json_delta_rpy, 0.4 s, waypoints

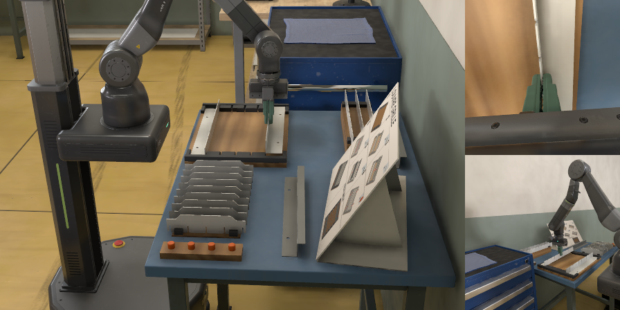R 500 -24 59, 0 -4 -100, 100 0 0, 2. Base. Camera 584 -1817 853, -10 89 -45, 100 9 -3

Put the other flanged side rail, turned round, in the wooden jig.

{"arm": {"position": {"x": 1.0, "y": -1.1, "z": -14.2}, "rotation": {"roll": 2.0, "pitch": -0.3, "yaw": 0.7}, "grip": 0.01}, "base": {"forward": 0.1, "left": -0.2, "turn_left": 0.0}}
